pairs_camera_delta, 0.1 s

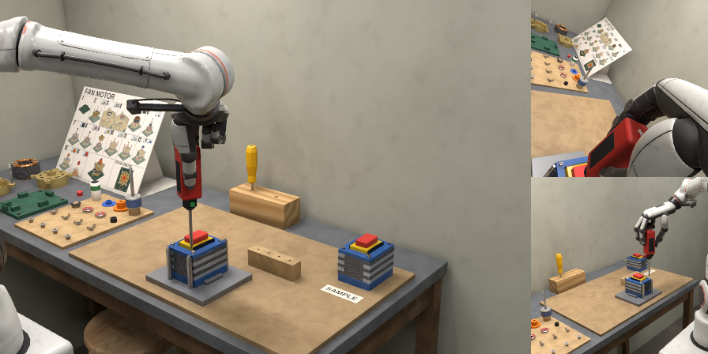R -151 -12 1301, -3 85 53, -15 -53 83, 38, tips 22 36 176, 34 92 178, 8 98 178, -14 61 80, -31 59 72. Base. Camera 1496, -2 -94 -33

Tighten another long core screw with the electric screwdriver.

position x=+0 y=+0 z=+0 rotation rx=-0.2 ry=+1.4 rz=+0.2 grip=-16 thumb thumb_x=+4 thumb_y=+48 thumb_z=-19 index index_x=-4 index_y=-26 index_z=-9 middle middle_x=+0 middle_y=-20 middle_z=-7 ring ring_x=+0 ring_y=+0 ring_z=+0 little little_x=+1 little_y=+0 little_z=+1 | base forward=+0 left=+0 turn_left=+0.0
